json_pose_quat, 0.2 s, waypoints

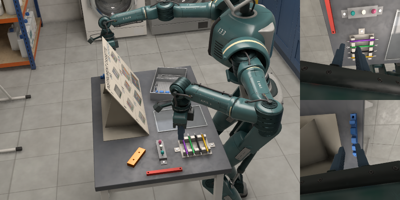R 623 -194 894, -12 32 -94, 30 -89 -34, 27. L 290 392 950, 0 -1 -100, -13 -99 1, 26. Base. Camera 307 1523 1968, 6 -79 -60, -100 -4 -5
{"right": {"position": [0.623, -0.194, 0.894], "rotation": [0.168, -0.972, -0.160, 0.032], "gripper": 0.027}, "left": {"position": [0.290, 0.392, 0.950], "rotation": [0.003, 0.998, -0.067, -0.002], "gripper": 0.026}, "base": [0.000, 0.000, 0.000]}

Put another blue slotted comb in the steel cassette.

{"right": {"position": [0.641, -0.185, 0.890], "rotation": [0.178, -0.979, -0.096, 0.020]}, "left": {"position": [0.290, 0.393, 0.951], "rotation": [0.002, 0.998, -0.066, -0.002]}}
